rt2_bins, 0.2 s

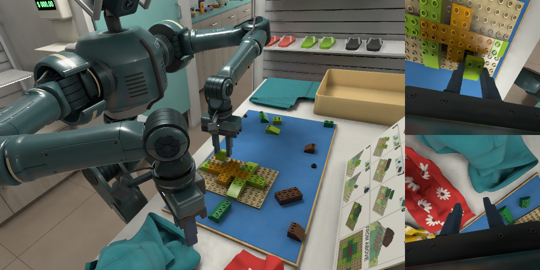R 449 -323 143, 0 0 -100, -86 51 0, 40. L 354 15 68, 1 0 -100, -100 -1 -1, 30. Base. Camera 668 -559 543, -47 70 -53, 86 51 -9

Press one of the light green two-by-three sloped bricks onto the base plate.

0 128 128 128 128 128 128 161 122 127 126 128 128 126 255 128 128 128
